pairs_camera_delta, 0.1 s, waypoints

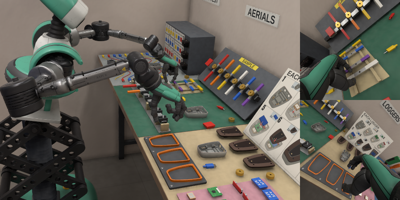R 52 55 1063, -4 91 42, 95 -10 29, 51, tips 16 14 124, 24 79 125, 6 80 125, -10 40 66, -21 39 60. L 102 -104 1710, -4 90 43, -96 9 -27, 9, tips 15 -29 125, 16 -64 125, 6 -43 75, -10 -40 66, -22 -39 60. Base. Camera 670, 4 -91 -42

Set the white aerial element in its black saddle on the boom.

R: position x=+0 y=-1 z=+1 rotation rx=-0.9 ry=+0.0 rz=+0.2 grip=-1 thumb thumb_x=+0 thumb_y=+1 thumb_z=+0 index index_x=-1 index_y=+0 index_z=+0 middle middle_x=+0 middle_y=+0 middle_z=+0 little little_x=+0 little_y=+0 little_z=+0 | L: position x=+0 y=+6 z=+3 grip=-1 thumb thumb_x=+0 thumb_y=+0 thumb_z=+0 index index_x=+0 index_y=+0 index_z=+0 middle middle_x=+0 middle_y=+0 middle_z=+0 little little_x=+0 little_y=+0 little_z=+0 | base forward=+0 left=+0 turn_left=+0.0
